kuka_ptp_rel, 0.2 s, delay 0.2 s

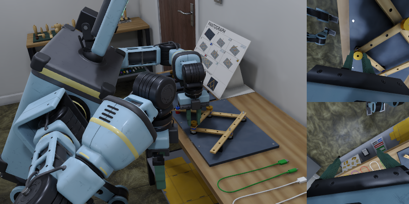R joints 145 81 -81 126 -67 113 -131, 349 -384 230, 0 -1 -100, 0 100 -1, 110. L joints 114 27 -82 108 85 -96 -1, 463 81 59, 0 -1 -100, 99 15 0, 25. Torso joints 345. Base. Camera 386 -996 744, -6 88 -48, 100 3 -8

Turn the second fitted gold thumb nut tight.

L: PTP_REL {A1 0.48, A2 0.03, A3 -0.55, A4 0.16, A5 0.17, A6 0.47, A7 -23.21}
L: GRIP(0.0)
